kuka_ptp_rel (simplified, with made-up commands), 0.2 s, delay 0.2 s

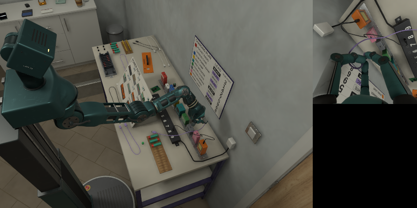R joints -11 52 47 -45 -75 -96, 724 31 225, 30 -4 -95, -40 90 -16, 0, tips 0 -7 136, 7 4 155, -9 5 137. Torso joints 815. Base. Camera 226 -608 1298, 22 60 -77, 95 -33 1

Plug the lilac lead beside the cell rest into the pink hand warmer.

PTP_REL {A1 0.05, A2 0.56, A3 -1.53, A4 -0.18, A5 0.52, A6 -0.07}
GRIP(0.0)
